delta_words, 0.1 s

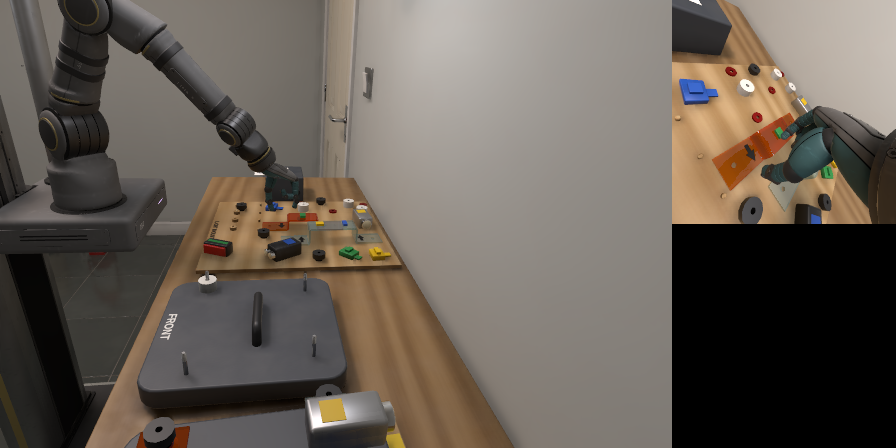R -109 349 894, -1 100 -1, 91 1 42, 29, tips 12 11 105, 12 68 106, 5 36 62. Base. Camera 424, 2 40 92, 100 -5 0

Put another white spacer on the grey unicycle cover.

R right 15 down 4 away 48 cw 8 open 1t500499500i500500500m500500500 B500500500
